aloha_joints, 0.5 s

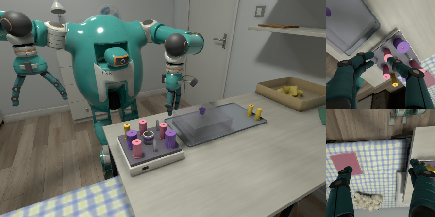R joints 83 88 -65 119 103 -89 -40, 377 -311 1034, 0 0 -100, 0 100 0, 126, tips 0 -75 146, 12 74 147, -12 74 147. L joints 84 38 -59 74 -96 99 8, 534 119 973, -4 -1 -100, 73 -68 -2, 29, tips 0 24 145, 12 -22 146, -12 -23 147. Torso joints 487. Base. Camera 1099 -186 1310, -80 38 -46, 43 91 0
[1.466, 0.671, -1.035, 1.287, -1.676, 1.725, 0.139, 0.23, 0.000, 0.024, 0.145, 0.012, -0.022, 0.146, -0.012, -0.023, 0.147, 1.453, 1.538, -1.141, 2.072, 1.799, -1.562, -0.692, 1.00, 0.000, -0.075, 0.146, 0.012, 0.074, 0.147, -0.012, 0.074, 0.147, 0.487, 0.000, 0.000, 0.000]

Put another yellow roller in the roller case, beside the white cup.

[1.363, 0.964, -0.985, 1.432, -1.635, 1.723, 0.002, 0.24, 0.000, 0.025, 0.145, 0.012, -0.023, 0.146, -0.012, -0.024, 0.147, 1.454, 1.538, -1.141, 2.072, 1.799, -1.562, -0.691, 1.00, 0.000, -0.075, 0.146, 0.012, 0.074, 0.147, -0.012, 0.074, 0.147, 0.487, 0.000, 0.000, 0.000]
